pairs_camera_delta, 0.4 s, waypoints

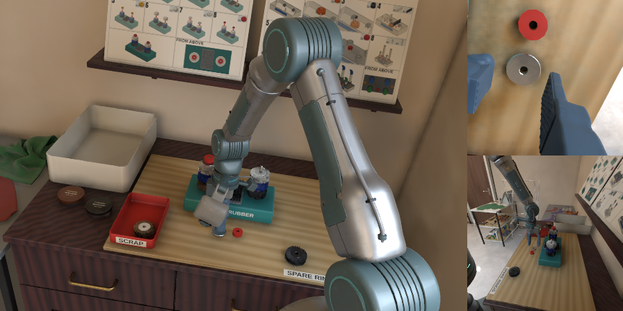R -38 189 1180, -12 88 46, -11 45 -88, 49. Camera 855, 11 -84 -54

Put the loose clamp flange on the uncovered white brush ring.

position x=-4 y=+29 z=+22 rotation rx=-0.4 ry=-0.1 rz=+0.1
